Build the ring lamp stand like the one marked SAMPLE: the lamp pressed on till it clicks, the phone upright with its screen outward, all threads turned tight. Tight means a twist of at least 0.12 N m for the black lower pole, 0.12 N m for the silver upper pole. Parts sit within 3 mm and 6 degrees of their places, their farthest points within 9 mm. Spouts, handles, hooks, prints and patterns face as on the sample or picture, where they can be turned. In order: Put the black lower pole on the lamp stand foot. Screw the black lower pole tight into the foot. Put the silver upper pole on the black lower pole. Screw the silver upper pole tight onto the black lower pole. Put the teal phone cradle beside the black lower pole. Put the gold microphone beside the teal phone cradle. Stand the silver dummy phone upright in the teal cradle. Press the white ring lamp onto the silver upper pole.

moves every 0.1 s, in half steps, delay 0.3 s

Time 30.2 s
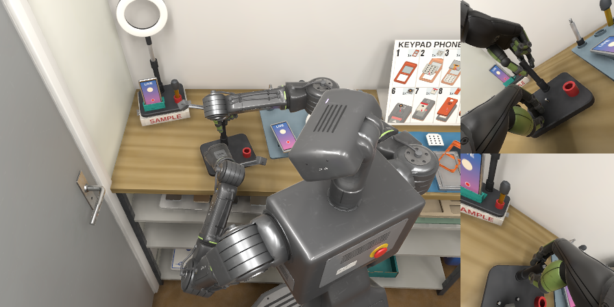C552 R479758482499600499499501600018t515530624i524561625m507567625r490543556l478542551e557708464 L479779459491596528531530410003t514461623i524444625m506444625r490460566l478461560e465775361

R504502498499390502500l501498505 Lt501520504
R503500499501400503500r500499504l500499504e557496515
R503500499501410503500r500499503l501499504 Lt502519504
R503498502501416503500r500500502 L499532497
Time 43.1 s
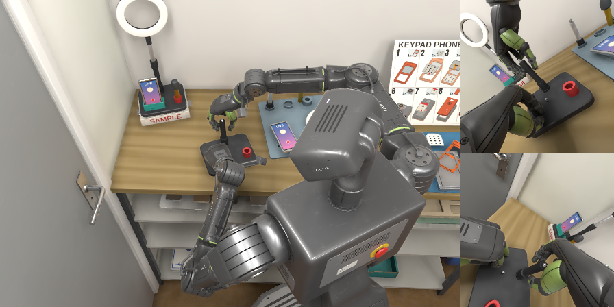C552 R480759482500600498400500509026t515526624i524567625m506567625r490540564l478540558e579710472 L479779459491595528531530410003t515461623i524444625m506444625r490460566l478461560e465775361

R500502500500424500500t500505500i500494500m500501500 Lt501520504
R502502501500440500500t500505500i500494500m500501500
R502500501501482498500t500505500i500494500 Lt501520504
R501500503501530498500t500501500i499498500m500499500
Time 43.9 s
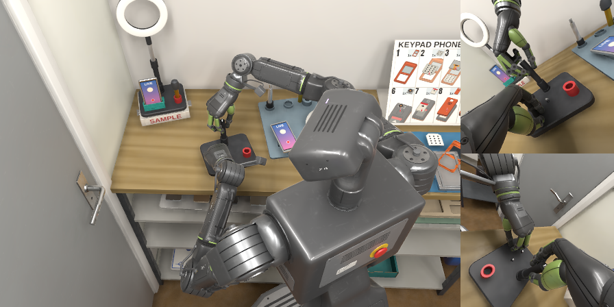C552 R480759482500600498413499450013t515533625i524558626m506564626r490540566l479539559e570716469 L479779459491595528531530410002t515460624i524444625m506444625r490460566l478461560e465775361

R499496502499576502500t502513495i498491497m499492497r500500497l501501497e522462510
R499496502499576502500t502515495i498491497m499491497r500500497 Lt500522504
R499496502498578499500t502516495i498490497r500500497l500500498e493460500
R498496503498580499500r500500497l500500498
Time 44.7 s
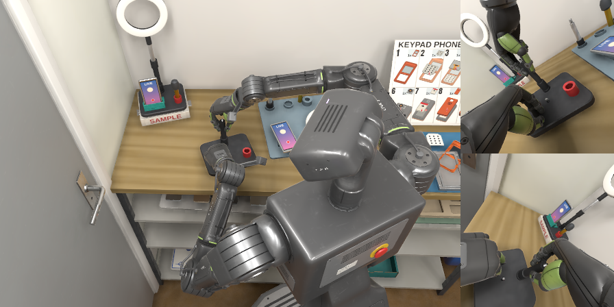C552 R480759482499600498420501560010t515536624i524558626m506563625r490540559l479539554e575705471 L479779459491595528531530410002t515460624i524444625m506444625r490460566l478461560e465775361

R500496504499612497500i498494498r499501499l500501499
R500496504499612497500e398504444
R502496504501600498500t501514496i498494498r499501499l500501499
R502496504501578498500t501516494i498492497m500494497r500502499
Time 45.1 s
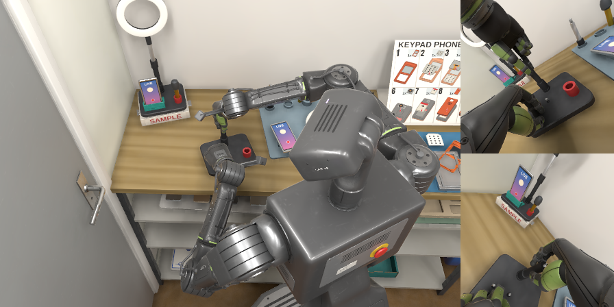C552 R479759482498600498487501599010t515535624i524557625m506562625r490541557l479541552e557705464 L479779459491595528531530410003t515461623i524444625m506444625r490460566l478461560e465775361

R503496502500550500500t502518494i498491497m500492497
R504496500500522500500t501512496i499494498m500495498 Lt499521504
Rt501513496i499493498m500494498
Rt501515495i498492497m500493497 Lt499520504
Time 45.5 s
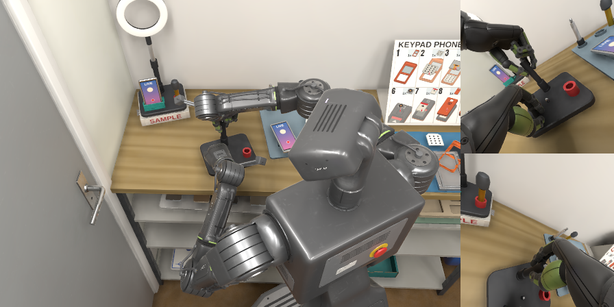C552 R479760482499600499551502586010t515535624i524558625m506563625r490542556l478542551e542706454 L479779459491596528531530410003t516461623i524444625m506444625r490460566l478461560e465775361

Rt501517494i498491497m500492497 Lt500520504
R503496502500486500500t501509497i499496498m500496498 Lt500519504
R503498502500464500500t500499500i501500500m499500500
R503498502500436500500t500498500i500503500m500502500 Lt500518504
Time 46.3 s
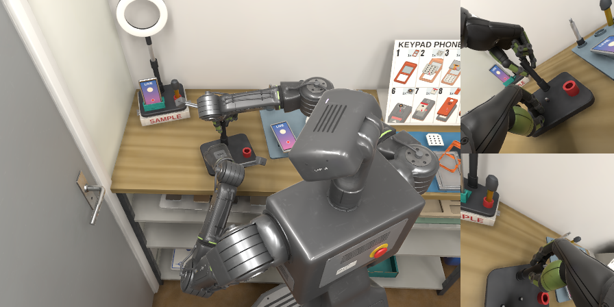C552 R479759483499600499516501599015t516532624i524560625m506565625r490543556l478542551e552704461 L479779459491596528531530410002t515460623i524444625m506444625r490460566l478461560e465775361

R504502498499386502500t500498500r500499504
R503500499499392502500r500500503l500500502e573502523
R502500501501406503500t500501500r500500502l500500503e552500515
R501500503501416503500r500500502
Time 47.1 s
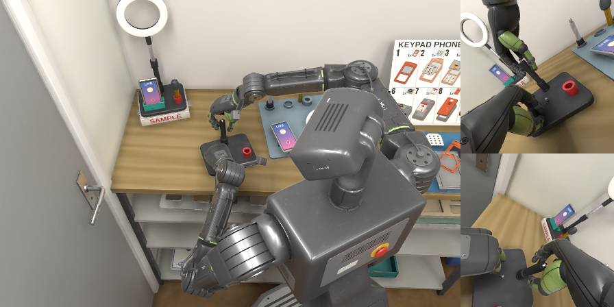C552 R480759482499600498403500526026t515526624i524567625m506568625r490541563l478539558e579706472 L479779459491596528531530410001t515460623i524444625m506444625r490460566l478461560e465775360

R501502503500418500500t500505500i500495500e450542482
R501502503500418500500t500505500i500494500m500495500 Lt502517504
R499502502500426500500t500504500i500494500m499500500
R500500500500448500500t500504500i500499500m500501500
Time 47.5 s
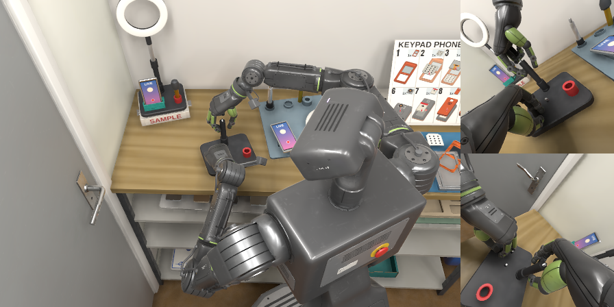C552 R480759483499600498405499469019t515530624i524563626m507564625r490541566l479539559e573713470 L479779459491596528531530409001t515460623i524444625m506444625r490460566l478461560e465775360

R502502501500494500500t500501500i500498500m500499500
R502500504503536499500t501507498i499496499m500495499r500500499l500500499 Lt501516504
R503500502501566498500t501511496i499494498m500493498r500500497l500500497e574502526
R502500501500580500500i499493497
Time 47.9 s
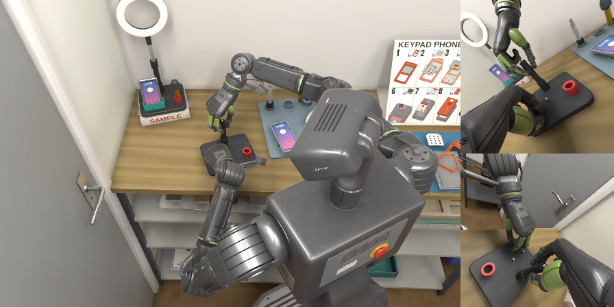C552 R480759482499600497421498439015t515532625i524560626m506564625r490541566l479539560e563715466 L479779459491596528531530409001t516460623i524444625m506444625r490460566l478461560e465775360

R500500500499584502500t501512496i499492497m499493497r500500497e561476520
R500500500499580502500t502514495i498492497m499492496r500500497l501501498
R500498500500578500500t502516495i498492497m499491496l501501498e522480507
R497498501500580500500t503516494i498491497r500500497l501501498e507508500
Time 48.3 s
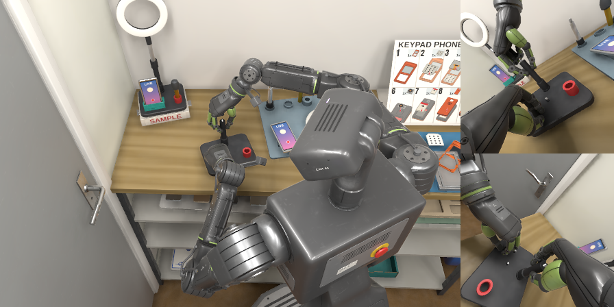C552 R480759482500600498401499489011t515535624i524559625m507562625r490540563l479539557e577713471 L479779459491596528531530409001t515460623i524444625m506444625r490460566l478461560e465775360

R497498501500586500500r500500497l500500498e489524495
R497498501500592500500l500500498
R496498502500600500500t502515495r500501497l500500498
R496498502499608497500
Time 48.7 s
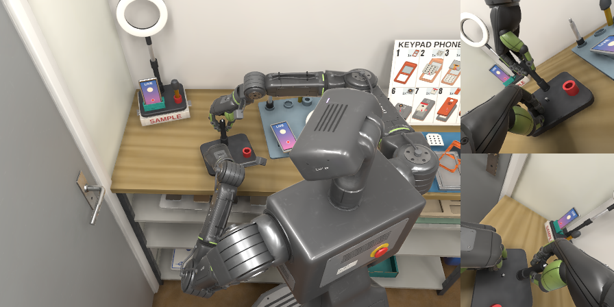C552 R480759482499600498412500547010t515535624i524559625m506562625r490541560l479540554e579713472 L479779459491596528531530409001t515460623i524444625m506444625r490460566l478461560e465775360

R498498503499612497500m500491496l500501498
R498498503501614498500e401496458
R498498503499614497500r499501499e398482448
R500498504499608497500e398476441
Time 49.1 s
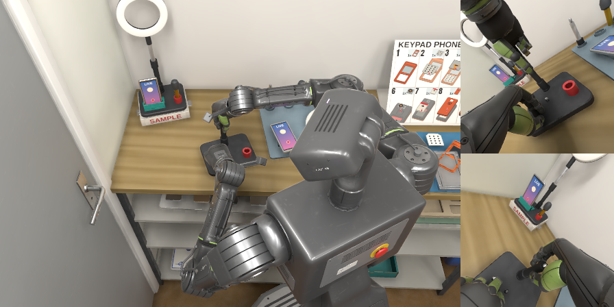C552 R479760482499600498469502595010t515535624i524558625m506562625r490541557l479540552e565714467 L479779459491596528531530409001t515459623i524444625m506444625r490460566l478461560e465775361

R501498503499588497500e419470445
R501496503501556498500t502512496i499494498m500494498
R501496503501506498500t500503499i500498499m500498499 Lt500517504
R502498501500460500500t500499500i500501500m500501500
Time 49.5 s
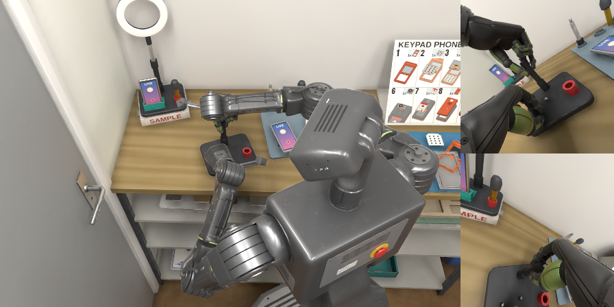C552 R479760482499600498543502590010t515535624i524558625m506562625r490542557l478541551e545710456 L479779459491596528531530410001t516459623i524444625m506444625r490460566l478461560e465776361

R503498502499422502500t500496500i500503500m500503500
R504498500499400502500t500495500i500507500m500505500r500500501l500500501e592486560
R503500499500390500500t500494500i499508500m500506500r500499504l501498503
R503500499500388500500i499506500m500502500l500498505
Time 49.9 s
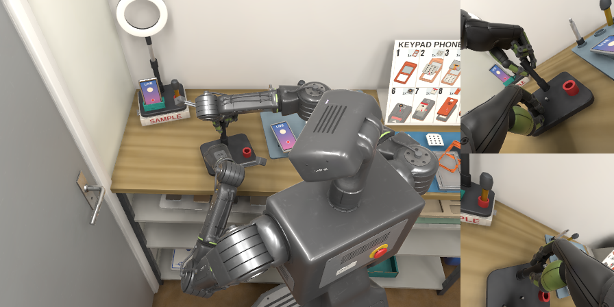C552 R479760482499600498523502597014t515532624i524560625m506564625r490542557l478541551e551709460 L479779459491596528531530409001t515459623i524444625m506444625r490460566l478461560e465776361

R503502499499388502500r501497504l500499503e591502535
R504502500499390502500r500499505l500500502
R503500502501400503500l501500502e563500517 Lt500518504
R502500504499410502500r500501504
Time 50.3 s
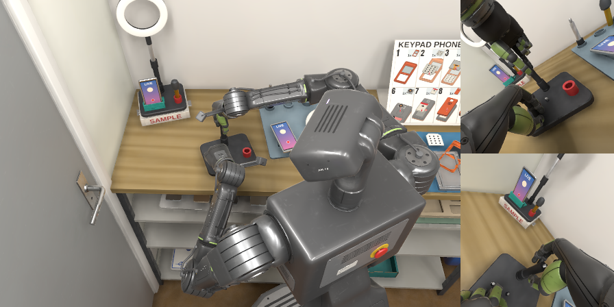C552 R480759482500600498445501584026t515527624i523567625m506568625r490541561l478539555e570707470 L479779459491596528531530410001t515459623i524444625m506444625r490460566l478461560e465776361

R501500506499418502500r500500502l500500502 Lt501518504
R500502504499422502500l500500502
R500502504499424502500r500500501
R501502503500420500500
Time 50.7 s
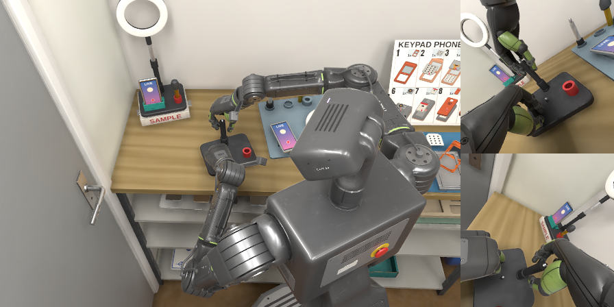C552 R480759482500600498404500530026t515527624i523567625m506567625r490540565l479539557e579708472 L479779459491596528531530410001t515459623i524444625m506444625r490460566l478461560e465775360

R501502503502416501500l500500501
R500500504502416501500t500504500i500496500m500496500
R500500504500424500500
R499500502500438500500i500495500m500495500
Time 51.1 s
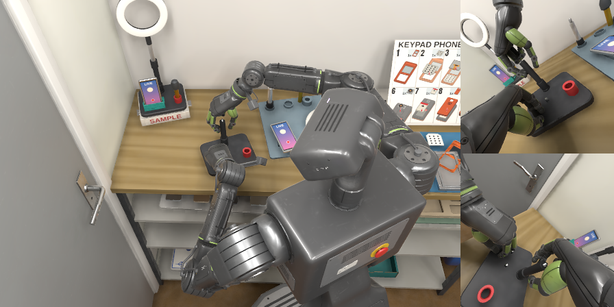C552 R480759482499600498404499472026t515527624i523567625m506567625r490540566l479539559e574714470 L479779459491596528531530409001t515459623i524444625m506444625r490460566l478461560e465775360

R500500500500464500500t500504500i500495500m501500500
R502500501500486500500i500495500m500501500
Rt500503500i500495500 Lt501519504
Rt500504500i500495500
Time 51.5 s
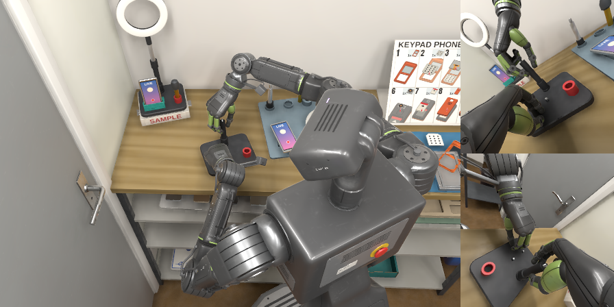C552 R480759482499600498425498434017t515531624i523562625m506563625r490540566l478539559e560714465 L479779459491596528531530409001t515459623i524444625m506444625r490460566l478461560e465775360

R501500503500504500500i500499500
R501500503501522498500t501502499i500498499m500499499
R502500501501544498500t501507498i499496498m500496499r500500498l501500499
R500500500500564500500t501511496i499493497m500494498r500500497l501500497e577498528 Lt500519504
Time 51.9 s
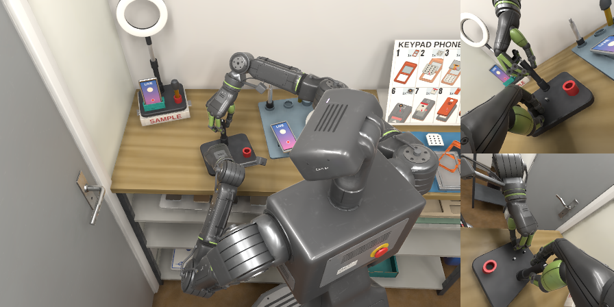C552 R480759482499600498426498433014t515533625i524559626m506565625r490540566l478539559e560714465 L479779459491596528531530410001t515460623i524444625m506444625r490460566l478461560e465775360

R500500500499578502500t501512496
R500500500499582502500t502514495i498492497m500494497r500500497
R500498500499582502500t502515495i498491497m500493497r500500497l501500498e545464515
R500498500500578500500t502515495m499492497l501500498
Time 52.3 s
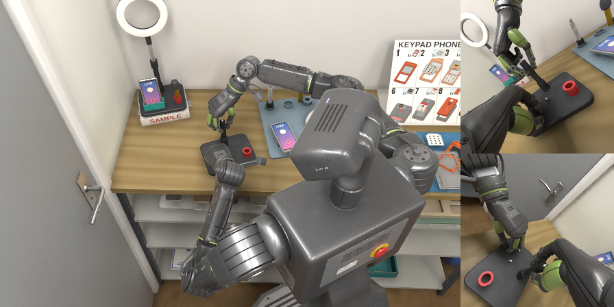C552 R480759482500600498404499471011t515535624i524558625m506563625r490540564l479539557e574714470 L479779459491596528531530410001t515460623i524444625m506444625r490460566l478461560e465775360

R497498501498578499500r500500497l500500498e511482502
R497498501498584499500r500500497l500500498
R499498502498588499500t503515495i498490497m500491497l500500498
R498498503500596500500r500501497l500501498
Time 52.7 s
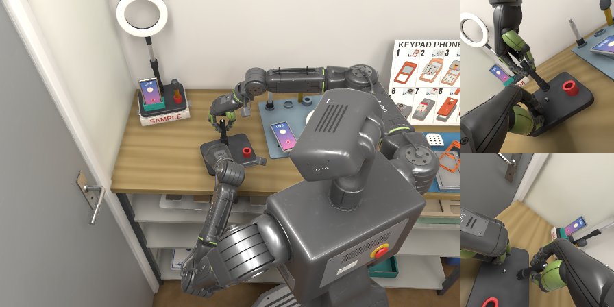C552 R480759482499600499404500528010t514536624i524558625m506563625r490540561l479539555e580708472 L479779459491596528531530410001t515460623i524444625m506444625r490460566l478461560e465775361

R498498503500606500500
R498498503498612499500t501514495m500492497l500501498
R498498503498612499500t501513495i497491497r499501499e403496461
R500498504499612497500t501511497i498493498m500494498l500501499
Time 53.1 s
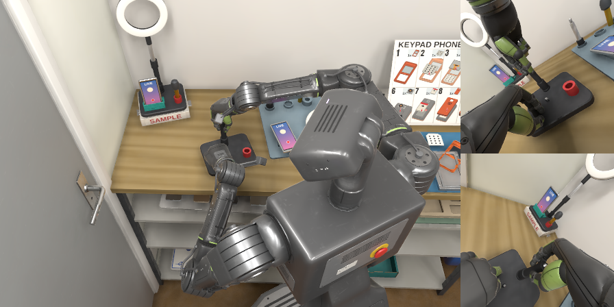C552 R480760482499600498445501584010t515536624i525557626m506563625r491540558l479540552e571707470 L479779459491596528531530410001t515460623i524444625m506444625r490460566l478461560e465776361

R500498504501612498500r499501499
R501498503501594498500t501512496m500495498r500502499
R503498502499568497500t502514495i498493497m500494497
R503498502498540499500
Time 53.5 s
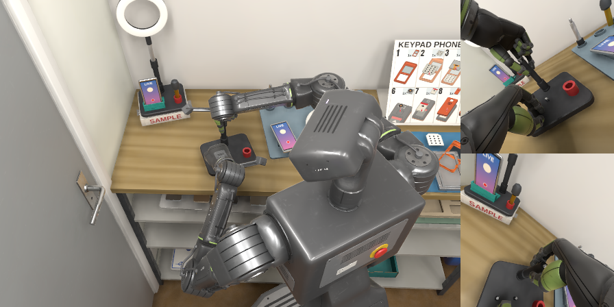C552 R479760482499600499525502597010t515534624i524557626m506562625r490541557l478541551e550708460 L479779459491596528531530410001t515460623i524444625m506444625r490460566l478461560e465776361

Lt500520504
R504498500t501515495i498491497m499493497
Rt501517494i498490496m499492497
Rt501514495i498491497m500493497
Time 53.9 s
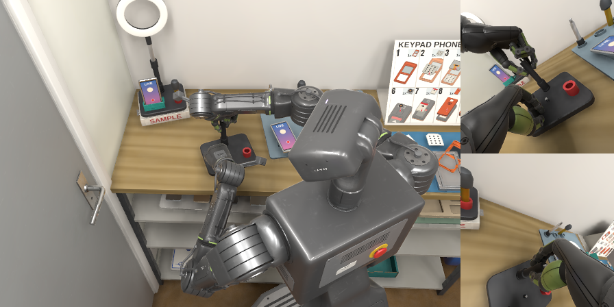C552 R479760482499600498556502583010t515535624i524557626m506563625r490543556l478541551e541709453 L479779459491596528531529410001t516460623i524444625m506444625r490460566l478461560e465776361

R502498501500480500500t500506498i499497499m500497499e516492515
R502498501500456500500t500499500i500501500m501501500
R503500502499426502500t500497500i500503500m500503500
R503500502499402502500t500495500i500505500m500505500e585488560
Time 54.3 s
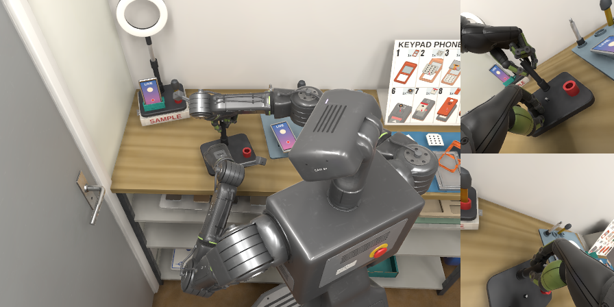C552 R479760482499600499552501586010t515535624i524557626m506563625r490543556l478541551e543709454 L479779459491596528531529409002t516460623i524444625m506444625r490460566l478461560e465776361

R504500500500392500500t500493500i500510500m500507500r500499504l500500502
R504500498499388502500t499493500i499507500m500503500l500499503
R504502498499386502500t500496500m500499500r500498507l501498506e598502540
R504500500501388503500t500504500i499495500m500497500r500498507l501498507
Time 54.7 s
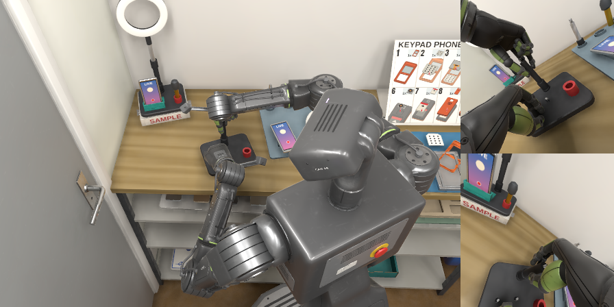C552 R479759483500600499490501599020t515530624i524563626m506568625r490543557l478541551e559706465 L479779459491596528531530410002t515460623i524444625m506444625r490460566l478461560e465775360

R503498502501398503500m500496500e566500519
R502500501499410502500i500494500m500495500
R501500503499420502500t500504500i500494499r500500501
R501502503499430502500t500503500i500499499m500495500 Lt500519504
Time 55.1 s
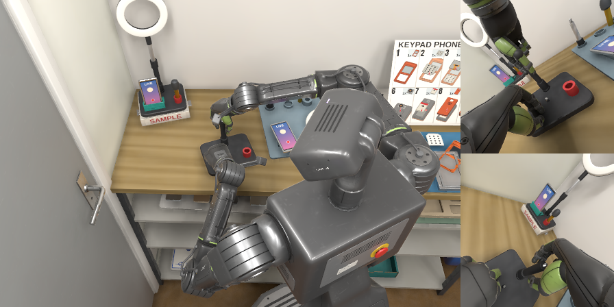C552 R480760482500600499421501562021t515529624i523563626m506566625r490540565l479539559e576707472 L479779459491596528531530410001t515460623i524444625m506444625r490460566l478461560e465775360

R501500503501446503500t500503500m500501500
R501500503501488503500t500504500e499496502
R500500500500532500500t500503499i500497500m500498499
R498500499498564499500t500508497i499494499m500494498r500501498l500500498e496492500
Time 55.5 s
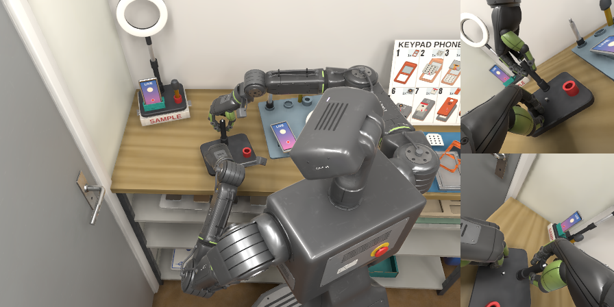C552 R480759482499600498401499515014t515533624i524561625m506563625r490540566l479539560e580710472 L479779459491596528531530410002t515460623i524444625m506444625r490460566l478461560e465775360

R497500501498580499500t501511496i499492498m500492497r500500497
R497500501498590499500t502513495i499492497m500491497l501500497
R496498502501602498500t502514495i499492497r500500497
R496498502501610498500t502515495i498492497m499491497r500500497l501501497
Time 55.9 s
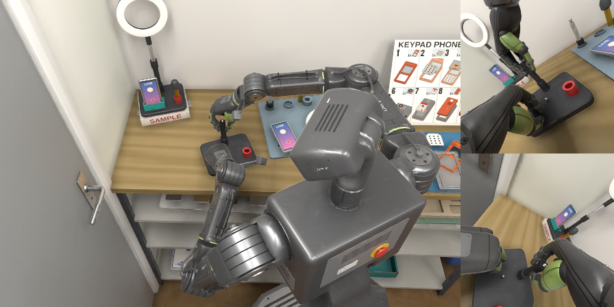C552 R480760482499600498414500552012t515535624i524560625m506563625r490541564l479539558e578708472 L479779459491596528531530410001t515460623i524444625m506444625r490460566l478461560e465776361

R496498502501612498500 Lt501520504
R497498505499612497500t504516495r500500497l500500498e399502454
R498498506498614499500t505511497i499496499m500494498l500500498
R501498506501602498500t507512496m500493497r500501497l500500498
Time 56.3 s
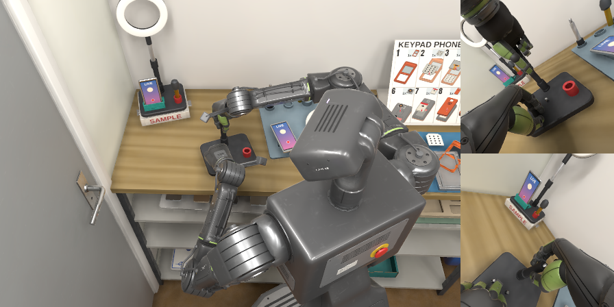C552 R479760482499600498475501597011t513535623i524559625m506562625r490540561l479540555e563707467 L479779459491596528531530410001t515460623i524444625m506444625r490460566l478461560e465775361

R503498502501580498500t509514495m500492496l500501498
R506498502501554498500t508516495i499498499m499489496l500501498
R506498502500526500500i499497499m499488495r499501498 Lt499520504
Rm499486495l500501499
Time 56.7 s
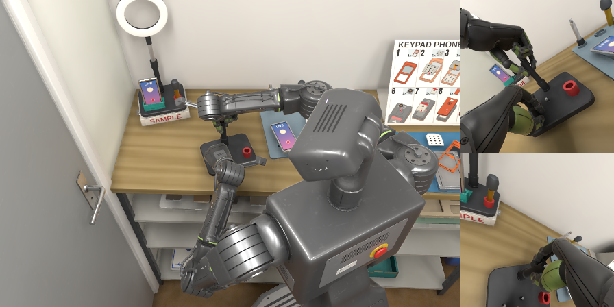C552 R478760483499600499546502589009t514536623i523556624m507564626r490541558l479540553e544709455 L479779459491595528531530410002t516460623i524444625m506444625r490460566l478461560e465775361

R507498500498500499500t503514495i499496499m499485494r499501499
Rr500502499 Lt498520504
hold
R507500500500488500500t502508497i500498499m499492497r500501500e509492513 Lt499520504
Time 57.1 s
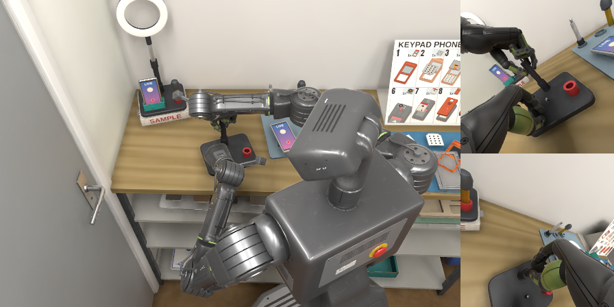C552 R478760483499600499556502583008t516537623i523555624m507564626r490542556l478542551e541709453 L479779459491596528531530410002t516460624i524444625m506444625r490460566l478461560e465775361

R507500500500468500500t500501500i500500499m500499500r500499500
R507500500500440500500t500498500i500502500m500502500 Lt499521503
R507500500497412501500t499496500i500504500m500504500 Lt498521503
R507500500497394501500t499496500i500504500m500505500e597492560
R507500500500386500500m500502500 Lt498522504
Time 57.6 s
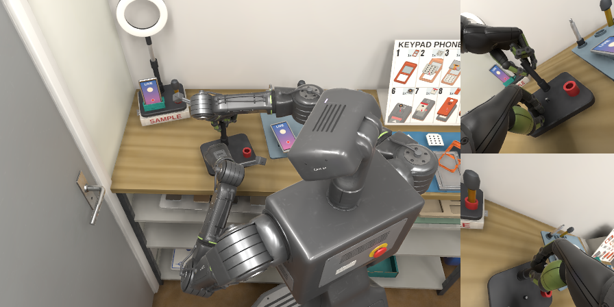C552 R478760483499600499542501591010t517536624i523556624m507564626r490542556l478542551e547708458 L479779459491596528531530410002t516460624i524444625m506444625r490460566l478461560e465775361

R506500499502394501500t498498500i500503501m499493499r500498510l501497508 Lt499522504
R504500498501416503500i500504501m499493499e573500528
R501500498499454502500m500494499 Le497506493
R499500497500504500500t499499501m500495500
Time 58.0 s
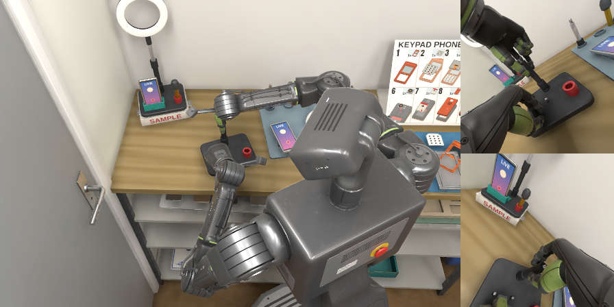C552 R480760483500600499469501595018t517531624i524560624m507568626r490542556l478542551e566707468 L480779459491596528531530410002t514460623i524444625m506444625r490460566l478461560e466775360

R497500498498550499500t500498500m500495500e459498486
R494498501498586499500t500501500m500499500 Lt500522504
R497500501500604500500t501508498i500496499m500496497r500500499l500501499e406500458 Lt501521504
R498500499501610498500t501515496i499493498m500494496r500500497l500500498
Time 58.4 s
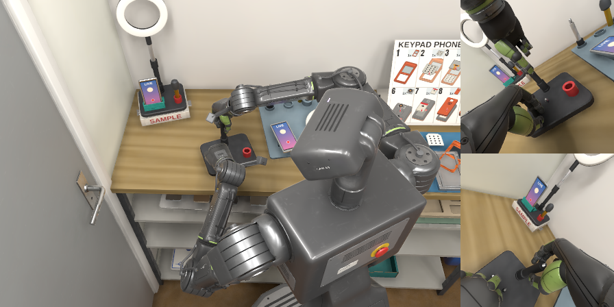C552 R480760482499600499453501588018t515530624i524564625m506561626r490540566l479539559e567707469 L480779459491595528531530410002t514460623i524444625m506444625r490460566l478461560e465775361

R500498500501602498500t502517495i499492498m499492496l501500497
R499498502500580500500r500500497l501500497
R501500503500554500500i499495499m499489496r500500497
R502500501t507515495r500500497l500500498
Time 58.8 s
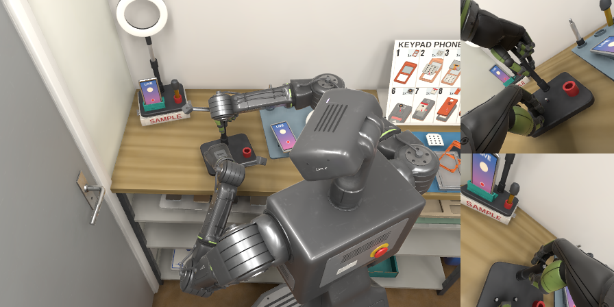C552 R479760483499600498526502597013t514533623i523560624m507561625r490540564l479539558e548709458 L479779459491595528531530410002t515460623i524444625m506444625r490460566l478461560e465775361

Rm500488495r500500497l500500498
R502498501498502499500t509515495r500500497l500500498
hold
R502500501500500500500i499495498r500501498l500501498
